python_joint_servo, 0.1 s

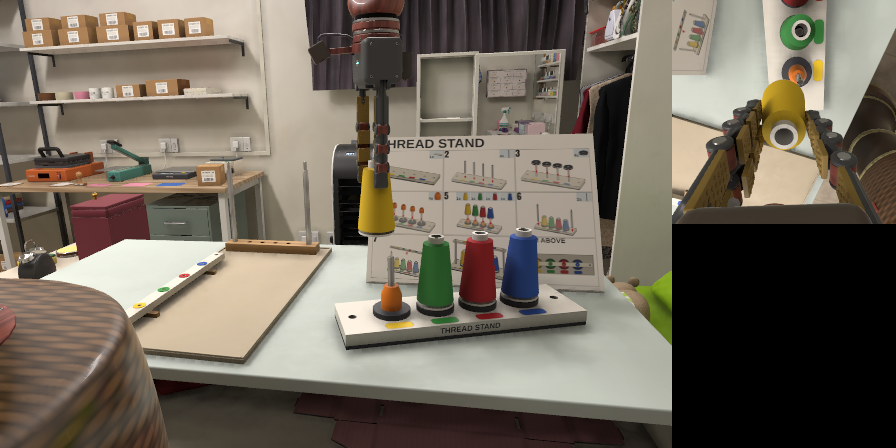R joints 30 11 31 88 1 50 41, 523 -285 1041, 0 1 -100, -95 -31 -1, 41. Torso joints 260. Base. Camera -169 -351 1142, 95 18 -25, 17 -98 -3
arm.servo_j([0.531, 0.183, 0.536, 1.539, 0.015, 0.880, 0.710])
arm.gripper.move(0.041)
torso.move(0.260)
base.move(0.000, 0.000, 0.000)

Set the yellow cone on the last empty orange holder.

arm.servo_j([0.572, 0.185, 0.543, 1.546, 0.003, 0.869, 0.677])
arm.gripper.move(0.036)
